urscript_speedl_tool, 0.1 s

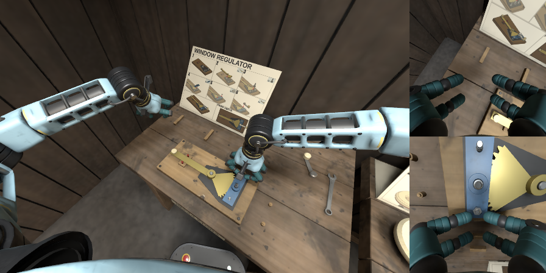R 137 514 254, 0 100 0, -86 0 52, 15, tips 19 -15 109, 19 16 109, -19 15 109, -19 -15 109. L -179 424 468, 12 87 48, 99 -8 -11, 40, tips 19 28 112, 19 -28 112, -19 -28 112, -19 28 112. Base. Camera 1369, 0 77 63, 100 0 0

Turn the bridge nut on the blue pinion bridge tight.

speedl(in_tool([0.000, -0.010, 0.003, -0.03, 0.03, 0.70]), a=5) # right
rq_move(223) # right
set_thumb([0.000, 0.000, 0.000]) # right
set_index([0.000, 0.000, 0.000]) # right
set_middle([0.000, 0.000, 0.000]) # right
set_ring([0.000, 0.000, 0.000]) # right
speedl(in_tool([0.000, 0.000, 0.000, 0.00, 0.00, 0.00]), a=5) # left
rq_move(164) # left
set_thumb([0.000, 0.000, 0.000]) # left
set_index([0.000, 0.000, 0.000]) # left
set_middle([0.000, 0.000, 0.000]) # left
set_ring([0.000, 0.000, 0.000]) # left
set_base([0.000, 0.000, 0.00])
